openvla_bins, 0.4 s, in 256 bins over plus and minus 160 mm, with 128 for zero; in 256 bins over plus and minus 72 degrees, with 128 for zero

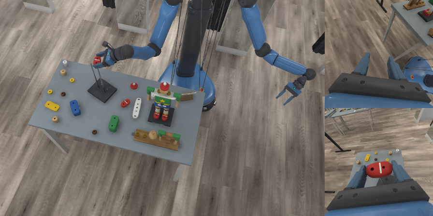R -384 -279 1530, -86 14 49, 11 -89 45, 71. L 774 -50 1684, -59 71 39, -64 -70 31, 51. Base. Camera 1637, 5 -45 -89

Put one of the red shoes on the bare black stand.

129 127 135 126 145 160 165 128 128 128 128 128 128 138 128 128 128
